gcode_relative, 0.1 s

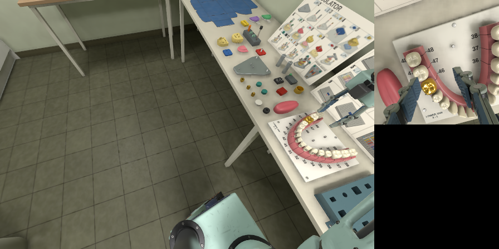R 584 199 122, -1 0 -100, -27 -96 0, 59. Base. Camera -48 193 614, 24 43 -87, 87 -49 0

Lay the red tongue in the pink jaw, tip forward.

G91 G1 X-0.9 Y25.4 Z-1.4 A0.1 B-0.1 C0.4 S59.3
